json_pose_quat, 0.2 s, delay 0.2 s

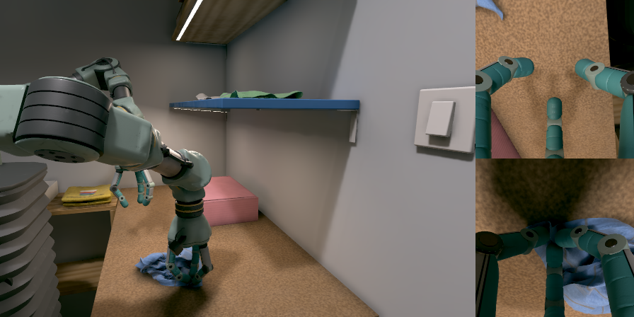R 551 -198 12, 0 1 -100, -56 83 0, 6, tips 0 -15 143, 8 4 142, -8 4 142. L 440 61 119, 6 -15 -99, -97 -26 -2, 48, tips 0 32 146, 28 -16 147, -28 -16 147. Base. Camera 458 -804 385, 31 94 -17, 95 -31 1
{"right": {"position": [0.551, -0.198, 0.012], "rotation": [0.003, -0.291, 0.957, 0.003], "gripper": 0.006, "thumb": [0.000, -0.015, 0.143], "index": [0.008, 0.004, 0.142], "middle": [-0.008, 0.004, 0.142]}, "left": {"position": [0.440, 0.061, 0.119], "rotation": [0.041, 0.791, -0.607, 0.068], "gripper": 0.048, "thumb": [0.000, 0.032, 0.146], "index": [0.028, -0.016, 0.147], "middle": [-0.028, -0.016, 0.147]}, "base": [0.000, 0.000, 0.000]}

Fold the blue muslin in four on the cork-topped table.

{"right": {"position": [0.548, -0.197, 0.006], "rotation": [0.000, -0.292, 0.956, 0.006], "gripper": 0.004, "thumb": [0.000, 0.002, 0.135], "index": [-0.012, -0.007, 0.128], "middle": [0.012, -0.007, 0.127]}, "left": {"gripper": 0.049}}
